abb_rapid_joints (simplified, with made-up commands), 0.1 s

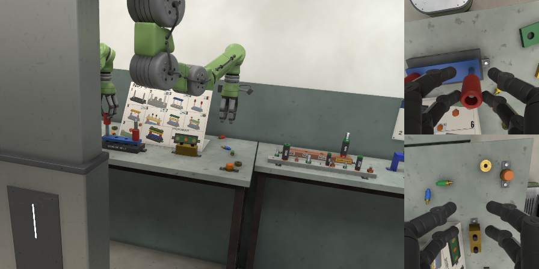R joints 20 0 65 45 124 142 -73, 521 -360 186, 0 0 -100, -100 4 0, 38, tips 19 -27 146, 18 27 147, -18 26 146, -18 -26 147. L joints -4 -17 59 71 118 151 22, 466 167 148, 0 0 -100, 17 99 0, 40, tips 18 28 146, 18 -28 147, -18 -21 148, -18 21 148. Torso joints 786. Base. Camera -742 -507 499, 94 19 -30, 22 -97 7
T_ROB_R: MoveAbsJ [20.3,0.1,65.3,45.0,124.5,142.2,-73.4], v10, fine, tool0;
T_ROB_R: g_MoveTo 37.5;
T_ROB_R: Set_thumb [18.8,-26.6,146.3];
T_ROB_R: Set_index [18.4,26.9,146.8];
T_ROB_R: Set_middle [-18.4,26.1,146.3];
T_ROB_R: Set_ring [-18.4,-26.3,146.9];
T_ROB_L: MoveAbsJ [-4.4,-16.5,58.9,71.3,117.7,150.7,22.2], v10, fine, tool0;
T_ROB_L: g_MoveTo 39.6;
T_ROB_L: Set_thumb [18.4,27.9,146.4];
T_ROB_L: Set_index [18.4,-27.7,146.6];
T_ROB_L: Set_middle [-18.4,-20.6,148.1];
T_ROB_L: Set_ring [-18.4,20.8,148.1];
Set_torso [786.0];
Set_base [0.0,0.0,0.0];

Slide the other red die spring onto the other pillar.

T_ROB_R: MoveAbsJ [20.3,0.1,65.2,44.9,124.5,142.2,-73.4], v10, fine, tool0;
T_ROB_R: g_MoveTo 37.2;
T_ROB_R: Set_thumb [18.8,-27.3,146.2];
T_ROB_R: Set_index [18.4,26.8,146.7];
T_ROB_R: Set_middle [-18.4,25.4,146.3];
T_ROB_R: Set_ring [-18.4,-26.6,146.9];
T_ROB_L: MoveAbsJ [-4.5,-13.7,48.8,75.2,124.2,142.6,28.7], v500, fine, tool0;
T_ROB_L: g_MoveTo 39.5;
T_ROB_L: Set_thumb [18.4,28.0,146.4];
T_ROB_L: Set_index [18.4,-27.5,146.5];
T_ROB_L: Set_middle [-18.4,-6.6,143.9];
T_ROB_L: Set_ring [-18.4,6.7,143.9];
Set_base [-0.1,0.0,0.0];
